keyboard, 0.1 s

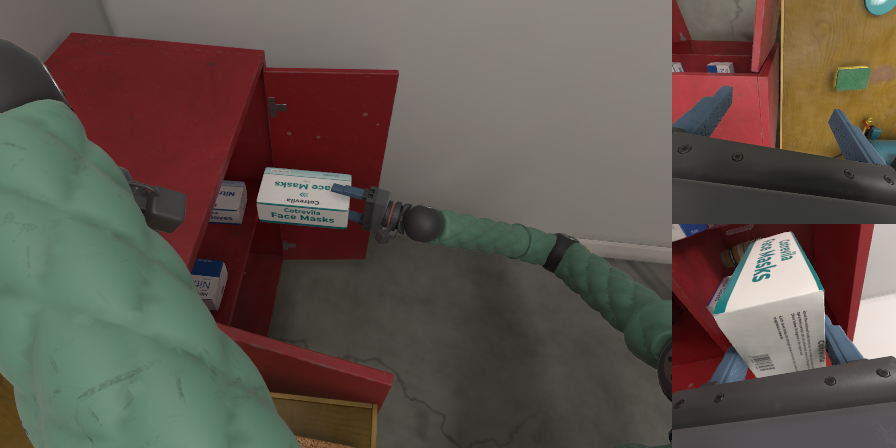R 34 773 648, -95 1 32, -1 -100 0, 71. L -195 374 196, 0 100 0, -30 0 -95, 110. Camera 1037, 3 80 60, 100 -4 0

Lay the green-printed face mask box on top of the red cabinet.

R> r23 w1 x3
